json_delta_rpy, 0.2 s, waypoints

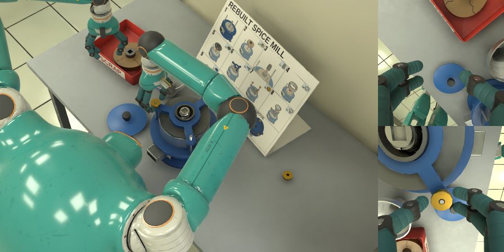R 399 99 171, 0 0 -100, -99 14 0, 33, tips 0 -26 145, 12 24 147, -12 24 147. L 440 318 203, 0 1 -100, 66 -76 0, 49, tips 0 34 145, 12 -32 147, -12 -32 146. Base. Camera -293 -529 1382, 46 34 -82, 60 -80 1

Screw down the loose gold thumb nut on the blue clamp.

{"right": {"position": {"x": -0.7, "y": 0.6, "z": 0.0}, "rotation": {"roll": 0.0, "pitch": 0.0, "yaw": 28.0}, "thumb": {"thumb_x": 0.0, "thumb_y": -0.1, "thumb_z": 0.0}, "index": {"index_x": 0.0, "index_y": 0.1, "index_z": -0.1}, "middle": {"middle_x": 0.0, "middle_y": 0.1, "middle_z": -0.1}}, "left": {"position": {"x": 0.1, "y": 0.1, "z": 0.0}, "thumb": {"thumb_x": 0.0, "thumb_y": 0.2, "thumb_z": -0.1}, "index": {"index_x": 0.0, "index_y": 0.0, "index_z": -0.6}, "middle": {"middle_x": 0.0, "middle_y": -0.4, "middle_z": 0.1}}, "base": {"forward": -0.1, "left": 0.1, "turn_left": 0.0}}
